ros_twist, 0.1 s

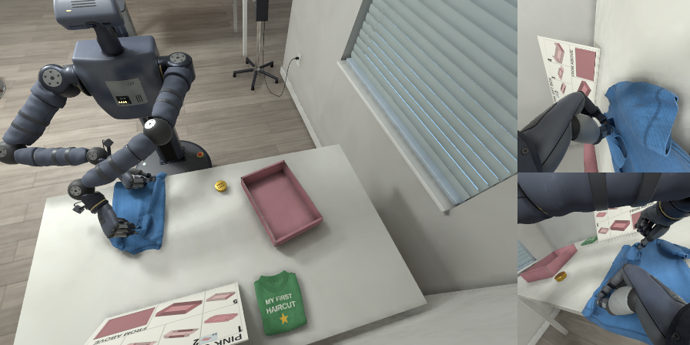R 425 28 814, 0 87 -49, 99 5 9, 0, tips 13 40 125, 17 53 126, 7 45 63, -10 43 56, -22 42 51. L 637 -35 817, 11 70 -70, -99 7 -8, 0, tips 17 -38 125, 17 -52 126, 7 -45 63, -10 -43 56, -22 -42 51. Base. Camera 1004 294 1677, -50 17 -85, 24 97 5

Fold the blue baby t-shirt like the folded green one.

right_twist: {linear: {x: -0.006, y: -0.006, z: -0.009}, angular: {x: -0.01, y: -0.04, z: 0.33}}
right_gripper: {position: 0.000}
right_thumb: {thumb_x: 0.000, thumb_y: 0.000, thumb_z: 0.000}
right_index: {index_x: 0.000, index_y: 0.000, index_z: 0.000}
right_middle: {middle_x: 0.000, middle_y: 0.000, middle_z: 0.000}
right_ring: {ring_x: 0.000, ring_y: 0.000, ring_z: 0.000}
right_little: {little_x: 0.000, little_y: 0.000, little_z: 0.000}
left_twist: {linear: {x: -0.012, y: 0.023, z: 0.000}, angular: {x: 0.04, y: 0.02, z: 0.00}}
left_gripper: {position: 0.000}
left_thumb: {thumb_x: 0.000, thumb_y: 0.000, thumb_z: 0.000}
left_index: {index_x: 0.000, index_y: 0.000, index_z: 0.000}
left_middle: {middle_x: 0.000, middle_y: 0.000, middle_z: 0.000}
left_ring: {ring_x: 0.000, ring_y: 0.000, ring_z: 0.000}
left_little: {little_x: 0.000, little_y: 0.000, little_z: 0.000}
cmd_vel: {linear: {x: 0.000, y: 0.000}, angular: {z: 0.00}}
